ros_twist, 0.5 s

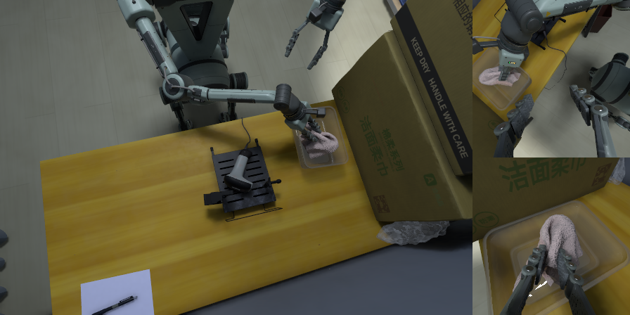R 648 309 79, 35 61 -71, 75 -64 -18, 22. L 433 266 237, 30 -30 -91, -71 -70 0, 70. Camera 854 -126 886, -22 16 -96, 26 96 10

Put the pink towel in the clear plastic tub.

right_twist: {linear: {x: 0.000, y: 0.000, z: -0.001}, angular: {x: -0.01, y: -0.01, z: -0.01}}
right_gripper: {position: 0.062}
left_twist: {linear: {x: 0.000, y: 0.000, z: 0.000}, angular: {x: 0.00, y: 0.00, z: 0.00}}
left_gripper: {position: 0.070}
